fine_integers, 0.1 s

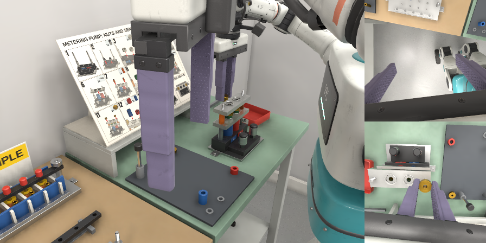R 381 -228 191, 0 0 -100, 43 90 0, 25. L 330 320 366, 0 0 -100, 0 -100 0, 128. Base. Camera 240 609 549, 27 -84 -47, -95 -31 0
38118,-22751,19129,-6948,-30619,17,2538,32990,31959,36577,31395,-17,-3,12800,0,0,0

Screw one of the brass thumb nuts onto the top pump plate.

38127,-22752,18317,-6956,-30611,17,13,32983,31959,36577,31395,-17,-3,12800,-1,10,-2
